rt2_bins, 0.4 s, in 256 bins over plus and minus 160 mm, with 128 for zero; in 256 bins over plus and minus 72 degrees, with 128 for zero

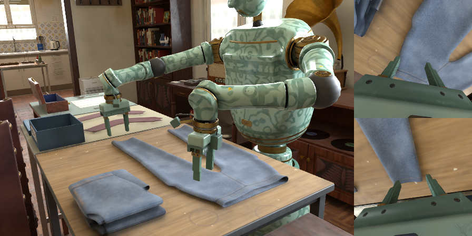R 628 -250 65, -5 0 -100, 100 0 -5, 66. L 575 265 66, 2 -6 -100, -89 -45 1, 66. Base. Camera 1045 917 443, -50 -83 -27, -85 52 -4

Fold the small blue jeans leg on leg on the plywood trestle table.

0 131 128 120 128 129 128 121 133 143 121 130 133 104 121 128 128 128
